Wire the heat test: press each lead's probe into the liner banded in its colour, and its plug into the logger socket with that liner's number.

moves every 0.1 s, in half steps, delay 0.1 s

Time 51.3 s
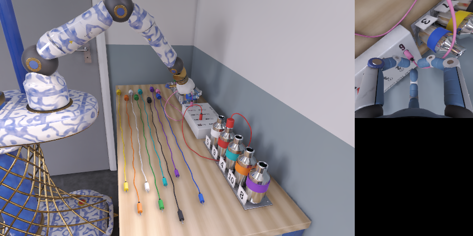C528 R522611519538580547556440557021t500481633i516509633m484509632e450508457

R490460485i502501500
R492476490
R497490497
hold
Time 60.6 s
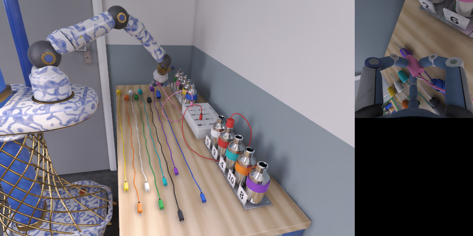C528 R474620590483576563520566427026t500479632i518510632m481509632e433521517

hold
hold
hold
R500492500499496498500
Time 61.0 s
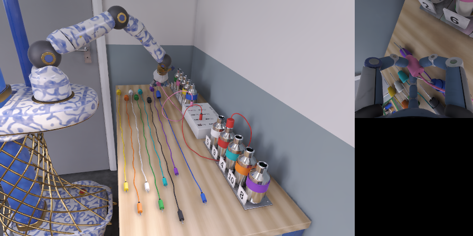C528 R474621590483576563520566427026t500479632i518510632m481509632e433521517

R500482500496492493500
R502470501493486486500
R501458502491480481500
R499446502488472476500
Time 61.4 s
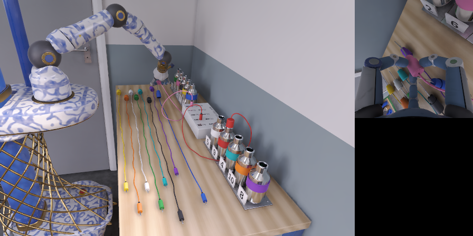C528 R474617590483578560529562427026t500479632i518510632m481509632e431519518

R499436502485468471500
R501430502484466469500t500504498i492496496m508497496
R501430504482466466500t500505498i491495495m509496495
R501430504482466466500m510496495
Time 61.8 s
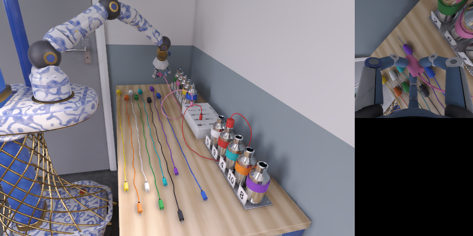C528 R475604590488587548557545431026t500479632i518510632m481509632e423511520

R499430502484464467500t500505497i490495494m510496494
R503432503484464467500i490495495
R505434505482466468500t500504498i492496496m508497496
R512442507482466468500t500505497i491496495m509497495
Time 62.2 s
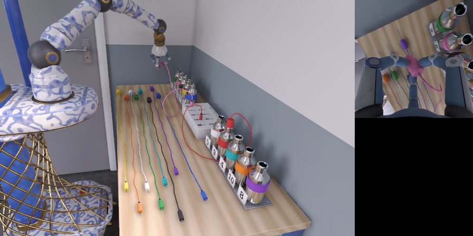C528 R475589591501594535582519446025t500479632i518510631m482509631e414504522

R521450508484466467500i490496495m510497495
R532460511484466467500t500503498i493497497m507498497
R540466513484466467500
R550476515484466467500m507498496
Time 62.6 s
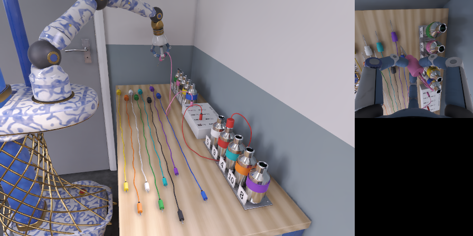C528 R480577592517595525595491469025t500479632i518510632m482509632e410504524

R557484518484464467500t500504498i492496496m509497495
R559492518484464467500t500505497i491496495m510497494
R560498516484466467500t500506497i490495494m510496494
R558506516484468467500
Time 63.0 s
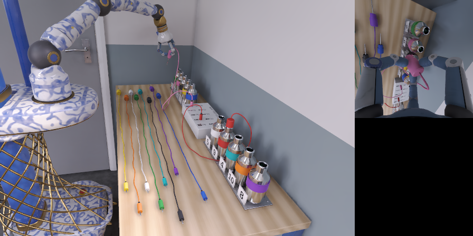C528 R493573596534592520594465498025t500479632i518510632m482509632e412511528

R554516515486468467500
R546524512487470470500i490496495
R539524510490474475500
R527518509492482483500
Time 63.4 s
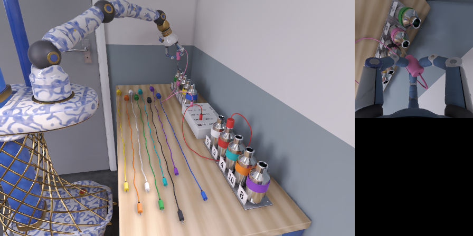C528 R505576599551584519580446525025t500479632i518510631m482508631e415517531

R517512505496490491500
R508506502500496494500t500503498i494497497m507498496
hold
hold
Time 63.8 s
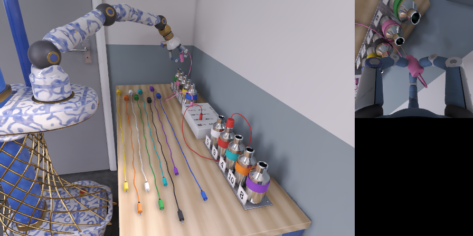C528 R510579600556580521572440534025t500479632i518510631m482508631e416520531

hold
R506506502500500506500
R510514503503500511500
R512522501503500511500
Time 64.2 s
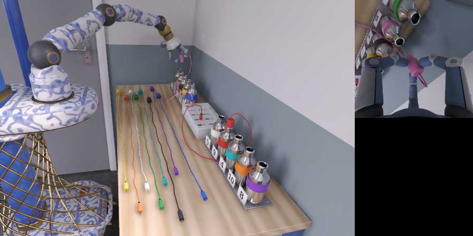C528 R510580600555581521573441534026t500479632i518510632m482509631e417521531

R508526500502500509500
R504532501
R500534500
R498532499
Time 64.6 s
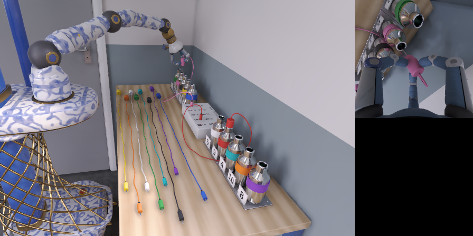C528 R512586601550584523577445533026t500479632i519510632m482509631e422527531

R500530500
R500526500
R501524498i492497496m508498496
R501514498t500504498i491496496m509497495
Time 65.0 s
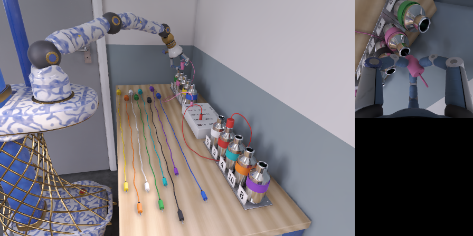C528 R512592601550584523577445533026t500479631i519510631m481509631e422529531

Ri490495495m510495495
R502510501
hold
R500508500499500502500i492496496m508496496
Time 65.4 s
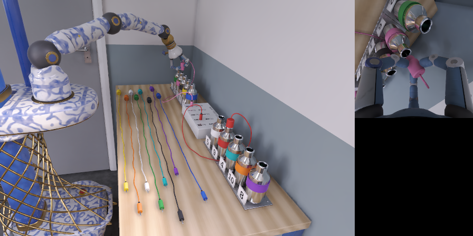C528 R512593601550583523577445533025t500480630i518511631m482510631e422529532

R500504500t500501500i497498499m503499499
R502498501t500499500i500500501m500500501
Rt500498500i501501500m499501500
Rt500498500i501501500m499501500
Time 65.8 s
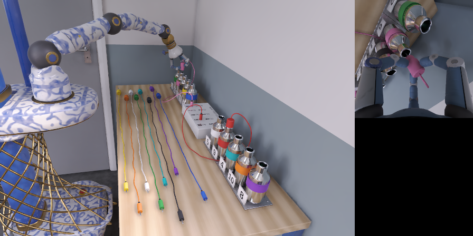C528 R512592601549584523577446533027t500479631i520511632m481510632e422529531

R502496499t500497500i502501499m498501499
R502492499t500496500i503502500m497502500
R502490501
R502490501
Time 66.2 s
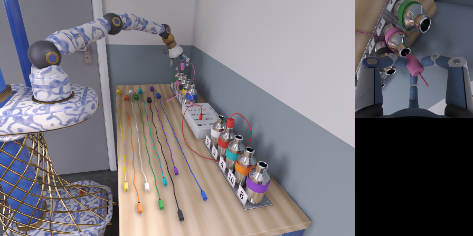C528 R512592601549584523577446533033t500476631i522512632m478512631e422529531

R502494501t500498501
Rm499501501
Rt500498502i501501501
Rt500503501i498499501m501500501
Rt500505501i496498501m504498501
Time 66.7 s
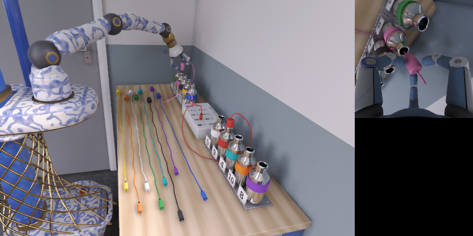C528 R512591601549584523577446533037t500473632i523513632m477513632e423530531

hold
Rt500499500i495497500m504498500
Rt500497500i500500499m505497500
Ri500500499m502499500
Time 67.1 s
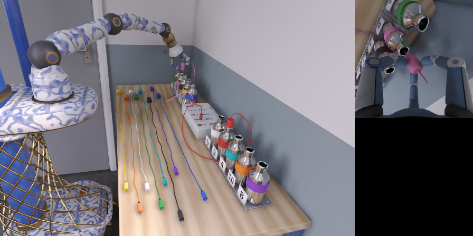C528 R512591601549584523577446533031t500477633i520512633m480511633e423530531

Rt500508496i489493493m511494493
Rt500518490i477487483m521489483
Rt500524484i470483472m528484472
hold
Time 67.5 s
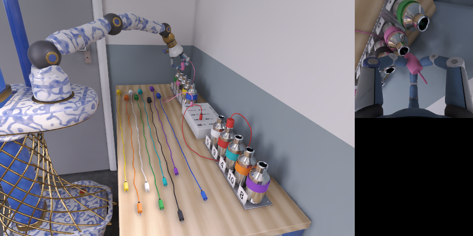C528 R512591601549584523577446533027t500477632i519511632m483509632e423530531

Rm527486474
Ri472484474m527486475
hold
hold
R504508501
